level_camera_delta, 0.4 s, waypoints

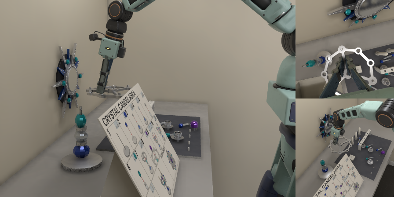R -164 245 1188, -25 97 3, 14 0 99, 8. Base. Camera 1268, 1 23 97, 100 -2 0

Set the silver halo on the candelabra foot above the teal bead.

R447467441500495500492 B500500500
